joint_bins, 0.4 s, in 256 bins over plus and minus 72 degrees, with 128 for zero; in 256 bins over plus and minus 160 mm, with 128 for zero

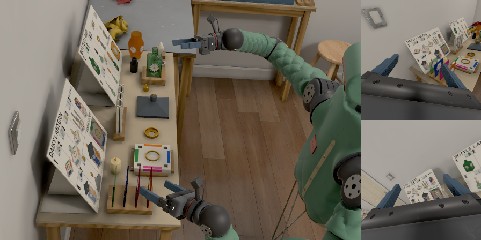R joints 13 76 14 142 40 -51 -103, 621 -386 1156, 98 20 -3, 17 -89 -42, 110. L joints 28 29 2 131 -118 67 -29, 716 230 1038, 74 -67 -11, -64 -63 -43, 110. Torso joints 491. Camera 800 1238 2115, -10 -77 -63, -99 6 9

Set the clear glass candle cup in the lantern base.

135 127 119 122 119 138 133 255 128 128 128 128 128 128 128 255 128
